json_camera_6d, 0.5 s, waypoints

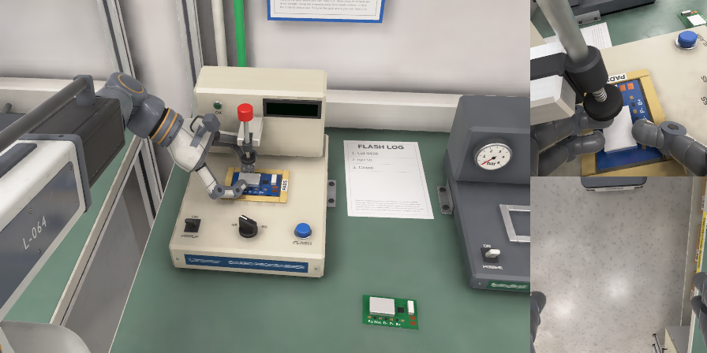R 294 236 138, 3 73 68, 10 -68 73, 126, tips 0 -75 146, 12 74 147, -12 74 147. L -27 2 909, 80 49 33, -27 80 -54, 17, tips 0 19 131, 12 -12 129, -12 -18 131. Camera 696, -3 -73 -68
{"right": {"position": [0.294, 0.236, 0.138], "rotation": [-0.994, -0.052, 0.095, 0.105, -0.678, 0.727], "gripper": 0.126, "thumb": [0.000, -0.075, 0.146], "index": [0.012, 0.074, 0.147], "middle": [-0.012, 0.074, 0.147]}, "left": {"position": [-0.027, 0.002, 0.909], "rotation": [0.529, -0.347, -0.774, -0.269, 0.797, -0.541], "gripper": 0.017, "thumb": [0.000, 0.019, 0.131], "index": [0.012, -0.012, 0.129], "middle": [-0.012, -0.018, 0.131]}}

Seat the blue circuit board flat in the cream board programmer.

{"right": {"position": [0.294, 0.236, 0.137], "rotation": [-0.994, -0.053, 0.094, 0.105, -0.678, 0.727], "gripper": 0.126, "thumb": [0.000, -0.075, 0.146], "index": [0.012, 0.074, 0.147], "middle": [-0.012, 0.074, 0.147]}, "left": {"position": [-0.027, 0.005, 0.911], "rotation": [0.529, -0.347, -0.774, -0.269, 0.797, -0.541], "gripper": 0.020, "thumb": [0.000, 0.022, 0.131], "index": [0.012, -0.014, 0.129], "middle": [-0.012, -0.020, 0.131]}}
